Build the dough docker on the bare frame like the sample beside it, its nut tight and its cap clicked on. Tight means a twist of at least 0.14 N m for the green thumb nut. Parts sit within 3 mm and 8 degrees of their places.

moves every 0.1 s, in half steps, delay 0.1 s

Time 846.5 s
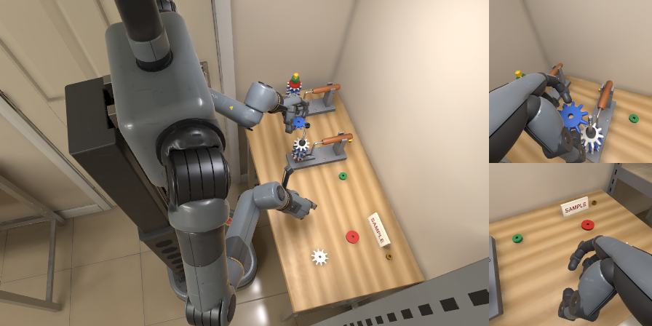C560 R543760361506582557581529449017t517523608i526569609m506544575r487540567e482686270 L543724411533591474450493414030t517485609i527423609m506455564r486457556e435696445

L517508486
L500506500e506500505
L495504504e502500506
L497506503e501500502
L500510500e498498501
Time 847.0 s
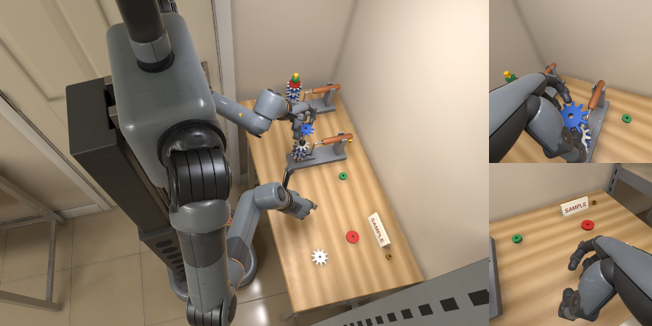C560 R543760361506582557581529449017t517523608i526569609m506544575r487540567e482686270 L546726408532591474450493414030t518485609i527423609m506455564r486457556e442698442

L502512499
L502516499
L498530501
L497542503
L499556504
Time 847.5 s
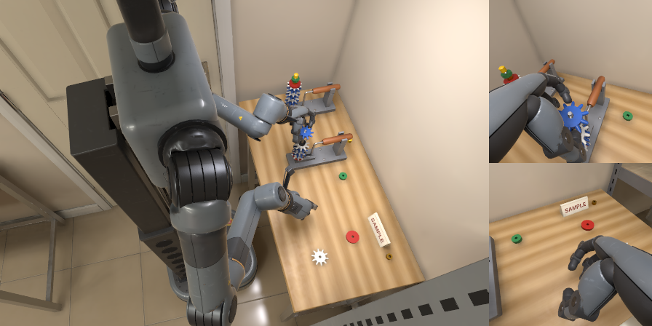C560 R543760361506582557581529449017t517523608i526569609m506544575r487540567e482686270 L547732408532591474450493413030t518485609i527423609m506455564r486457556e441698442

L501564502e499500503
L500552500e501500504
L500532500t501492498i499507498
L500514500t501497500i500502500
L498506501t500501501i500500501
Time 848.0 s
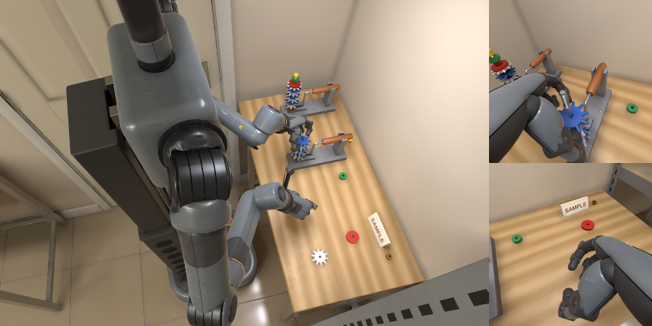C560 R543760361506582557581529449017t517523608i526569609m506544575r487540567e482686270 L547744408532591474450493414030t518485609i527423609m506455564r486457556e440698443

Lt500502502i500498502
Lt500502502i500498503
Lt500503503i500497504m500501504r500501503
Li500497503m500500506r500502506
L499498503m500500506r500502508
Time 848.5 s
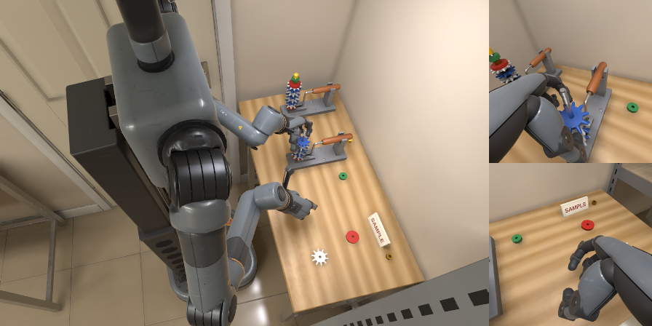C560 R543760361506582557581529449017t517523608i526569609m506544575r487540567e482686270 L546744408532591474450493413034t518488612i527419614m506455566r487458558e440698443

L485484511t499501501m500500506r500501506
L470468526501500502500t499503503i500497503m500501505r500500504
L467464548499502509500t499507509i500492511m500501504
L477468566497504518500t500511510i501488510r500500502e486480542
L504478578496508526500t500509507e519482546
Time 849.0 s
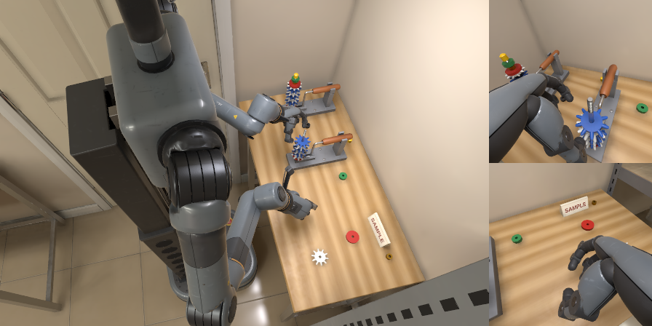C560 R543760361506582557581529449017t517523608i526569609m506544575r487540567e482686270 L542739414529592474450491414041t517492617i527414620m506456574r487459565e435696446

L532490582495510531500e549486543
L549508581496510533500
L555526575496510533500t500501500
L553542567493510532500
L548554558495510531500
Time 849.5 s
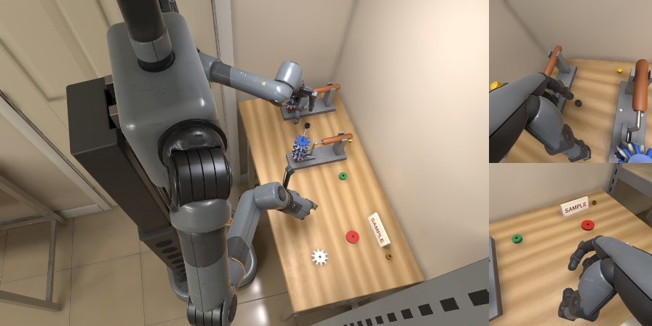C560 R543760361506582557581529449017t517523608i526569609m506544575r487540567e482686270 L550740437497595468447471420054t517501624i528405625m506456574r487459567e448692457

L541568550495510531500
L536574541494510529500
L525570528497508524500
L513556515499506517500
L502532506
